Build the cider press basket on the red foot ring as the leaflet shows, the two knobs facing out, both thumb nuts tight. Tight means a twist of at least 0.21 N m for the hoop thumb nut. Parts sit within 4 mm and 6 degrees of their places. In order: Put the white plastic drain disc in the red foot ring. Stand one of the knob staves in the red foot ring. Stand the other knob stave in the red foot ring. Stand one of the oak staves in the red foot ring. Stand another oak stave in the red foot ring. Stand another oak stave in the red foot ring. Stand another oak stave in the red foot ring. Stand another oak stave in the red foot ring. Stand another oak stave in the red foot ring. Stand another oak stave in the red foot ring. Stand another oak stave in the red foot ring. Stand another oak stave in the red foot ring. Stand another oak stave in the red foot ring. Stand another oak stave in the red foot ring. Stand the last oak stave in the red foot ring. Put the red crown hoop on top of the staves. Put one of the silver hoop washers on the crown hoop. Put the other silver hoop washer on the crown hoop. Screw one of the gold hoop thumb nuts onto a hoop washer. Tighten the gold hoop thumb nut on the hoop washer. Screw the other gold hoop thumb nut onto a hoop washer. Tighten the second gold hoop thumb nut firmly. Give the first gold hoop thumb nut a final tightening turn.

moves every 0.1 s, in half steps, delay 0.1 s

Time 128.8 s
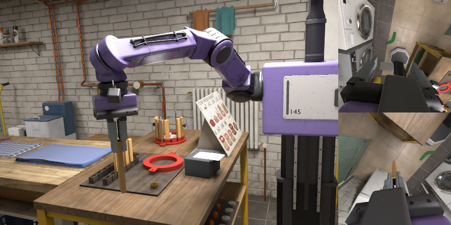C511 R465555427500600500594500534011e531497480 L631519383500600501406500535094e687477445

R498496512 B452503428
R501498504 L499498502 B451503426
B453503428
B457503435
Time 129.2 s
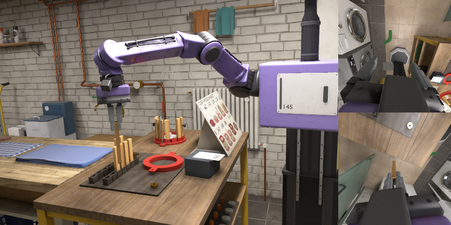C511 R456555481500600499599500515011e532497518 L609518405500600500415500553094e677477452

B464502446
R501500496 L501502496 B474501461
R501500492 L502502494 B485501478
B497500489
